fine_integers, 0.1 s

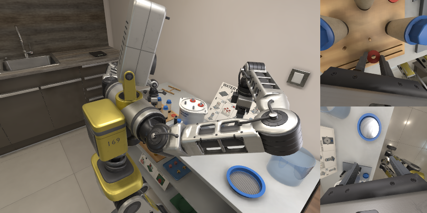R 398 -254 353, 0 0 -100, -87 -50 0, 88. L 393 373 48, -8 -16 -98, -45 -88 18, 34. Base. Camera -202 -550 767, 49 70 -53, 83 -56 3
39808,-25445,35280,-27175,15755,-30,8771,39298,37349,4768,28826,-6941,-628,3445,0,0,0

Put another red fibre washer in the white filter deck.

39773,-25464,35289,-27174,15753,-32,8771,39469,36529,9802,28652,-7739,-508,28,-12,-4,0
